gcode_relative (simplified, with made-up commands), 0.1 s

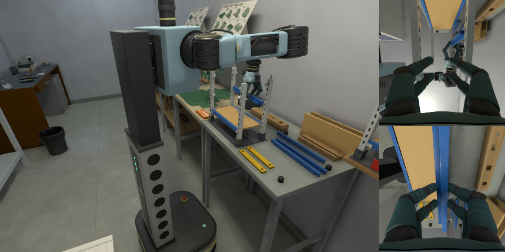R 460 -73 986, 0 0 -100, 97 -23 0, 13, tips 19 -15 129, 19 14 129, -19 15 129, -19 -14 129. L 449 180 1077, -17 -92 -34, 98 -18 0, 30, tips 18 23 131, 19 -23 131, -19 -23 131, -19 23 131. Base. Camera -312 -763 1350, 44 76 -47, 86 -52 -3

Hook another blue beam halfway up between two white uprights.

T1 G91 G1 X2.2 Y-1.4 Z-1.2 A0.2 B0.0 C0.7 S0.0
T2 G91 G1 X0.0 Y0.0 Z0.0 A0.0 B0.0 C0.0 S29.7
